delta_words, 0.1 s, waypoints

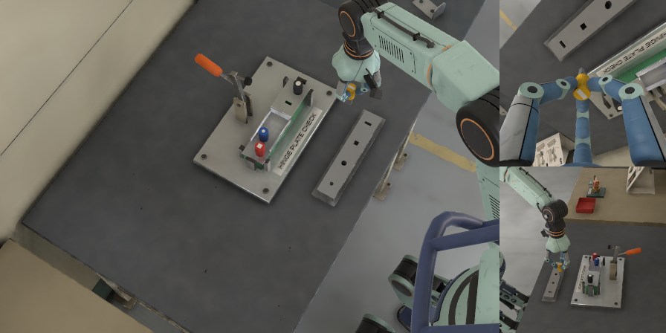R 169 1152 709, 1 100 0, -99 0 15, 16, tips 0 -16 146, 13 8 145, -14 8 145. Base. Camera 1314, -4 91 42, 100 4 0

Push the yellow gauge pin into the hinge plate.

R left 125 down 5 away 20 tipaway 0 close 14t500516492i480489487m521488487 B500500500
